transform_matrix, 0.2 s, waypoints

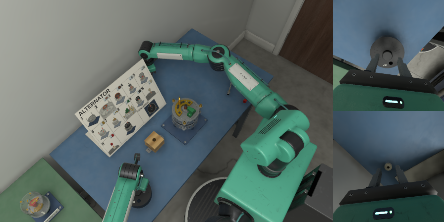R 800 -289 47, 0 0 -100, -84 54 0, 42. L 450 260 98, -1 -1 -100, -96 -29 1, 54. Camera 146 429 1306, 30 -40 -87, -82 -58 -2
right matrix: -0.540 -0.842 0.000 0.800 -0.842 0.540 0.002 -0.289 -0.002 0.001 -1.000 0.047; gripper: 0.042
left matrix: 0.287 -0.958 -0.009 0.450 -0.958 -0.287 -0.005 0.260 0.002 0.010 -1.000 0.098; gripper: 0.054

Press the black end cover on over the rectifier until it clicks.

right matrix: -0.540 -0.842 0.000 0.800 -0.842 0.540 0.003 -0.289 -0.003 0.002 -1.000 0.047
left matrix: 0.250 -0.968 -0.007 0.451 -0.968 -0.250 -0.003 0.267 0.001 0.008 -1.000 0.086
